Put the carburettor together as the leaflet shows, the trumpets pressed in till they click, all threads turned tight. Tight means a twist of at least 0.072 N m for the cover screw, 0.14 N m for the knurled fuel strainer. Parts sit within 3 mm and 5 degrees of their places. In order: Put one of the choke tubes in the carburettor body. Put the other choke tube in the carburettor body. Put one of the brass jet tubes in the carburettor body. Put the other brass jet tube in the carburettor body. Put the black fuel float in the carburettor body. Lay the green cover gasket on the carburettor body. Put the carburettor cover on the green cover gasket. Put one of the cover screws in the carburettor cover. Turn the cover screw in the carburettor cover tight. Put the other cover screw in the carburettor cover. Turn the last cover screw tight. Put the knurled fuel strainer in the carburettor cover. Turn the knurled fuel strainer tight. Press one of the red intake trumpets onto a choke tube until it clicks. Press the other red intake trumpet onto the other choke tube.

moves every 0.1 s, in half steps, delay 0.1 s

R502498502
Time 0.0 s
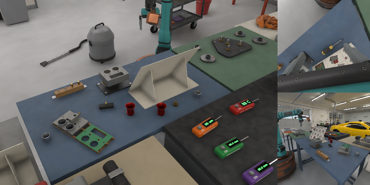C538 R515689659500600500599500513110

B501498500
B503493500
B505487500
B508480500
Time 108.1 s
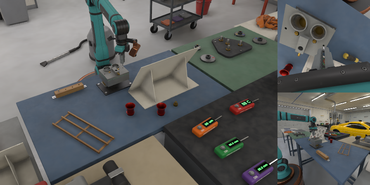C538 R470720605500600500532500595008

R498508501502498499500
R499512503
R499512503
R499512503502500499500
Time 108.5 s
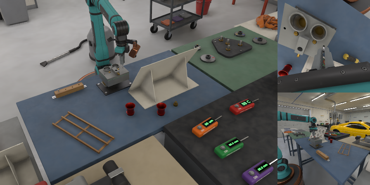C538 R470722605501600501531499595008

R499510503
R499510503
R499510503
R499510503
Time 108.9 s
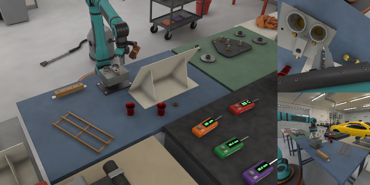C538 R470725605501600502531498595008

R500512500
R500512500
R501512502
R499510503
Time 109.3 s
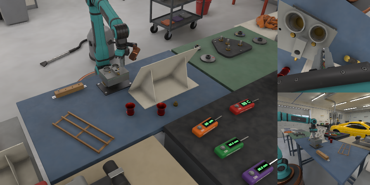C538 R470727605501600502531498595008

R499510503
R499510503
R499508503
R499504503
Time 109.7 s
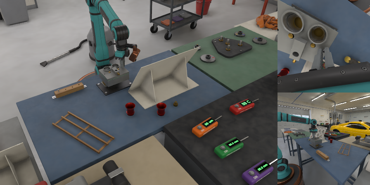C538 R470729605501600502531498595008

hold
hold
R499502503499544503500
R499502503497588503500
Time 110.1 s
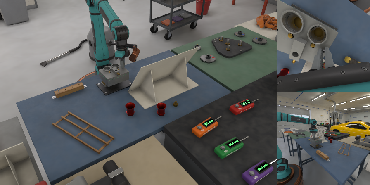C538 R470729605501600501536498593008

R499502503497624503500
R499502503497636502500
R498502504498642501500
R498502503499640502500
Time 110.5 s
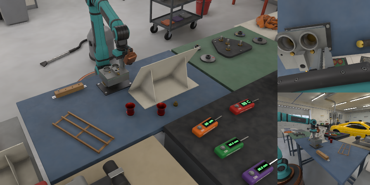C538 R470729605500600500590500544008

R498502504500614500500
R499502504500584500500
R498502502500562500500
R498502502500552500500
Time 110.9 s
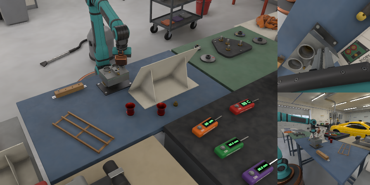C538 R470729605500600500599500489008

R498502502500548500500
R498502502500548502500
R499502502501572502500
R499502503500602500500
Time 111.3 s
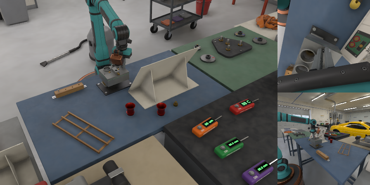C538 R470729605500600500591500459008

R499502503500628500500
R499502503500638500500
R500502503500642500500
R499502502500642500500
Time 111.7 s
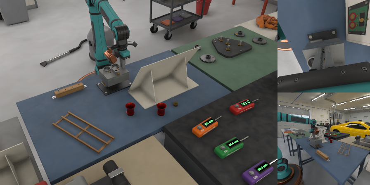C538 R470729605500600500538500407008

R499502502503644499500
R500502502502644498500
R498502502502644500500
R499502502500640500500
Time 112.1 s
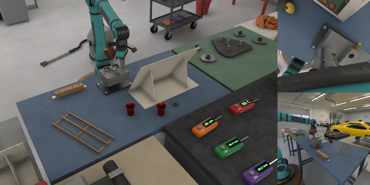C538 R470729605500600500457500410008

R499502503500606500500
R500502503500560500500
hold
hold
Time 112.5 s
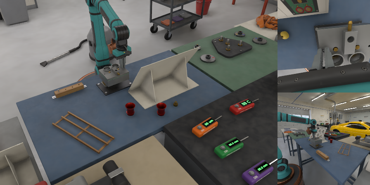C538 R470729605500600500421500439008

hold
hold
R499498502
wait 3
R499500502500456500510
R499500502500412500500
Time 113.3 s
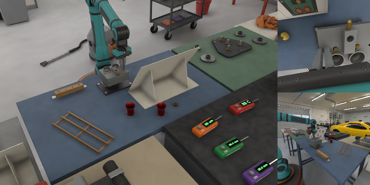C538 R470729605500600500421500438008

R499502502500378500500
R500500503500366500500
R499498503500364500500
R499496503500362500500
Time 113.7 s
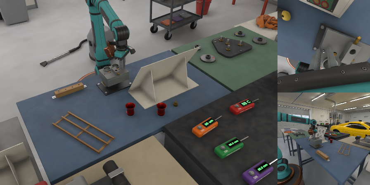C538 R470729605500600500478500403018

R498496502500364500500
R500498502500364500500
R499498502500364500500
R499498502500362500500
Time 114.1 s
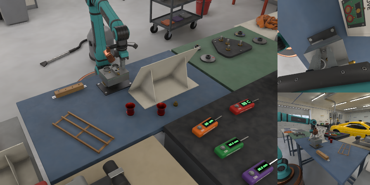C538 R470729605500600501554501416018

R499496502498362499500
R500496503499362498500
R499496503499364498500
R499498502500364500500
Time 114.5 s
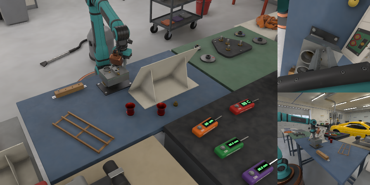C538 R470729605500600500598500482018

R498498502500364500500
R500498502500362500500
R499498502500362500500
R499498502500364500500
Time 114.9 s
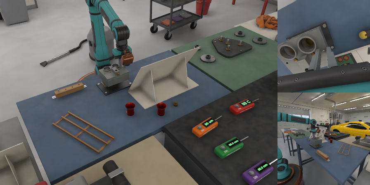C538 R470729605499600500582500558018

R499498502500364500500
R498496501500364500500
R498496501502362499500
R499496502502362500500
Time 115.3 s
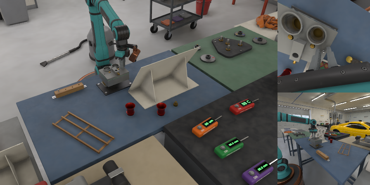C538 R470729605500600499515501599018

R500498502500364500500
R500498502500364500500
R499498502500364500500
R499498502500362500500
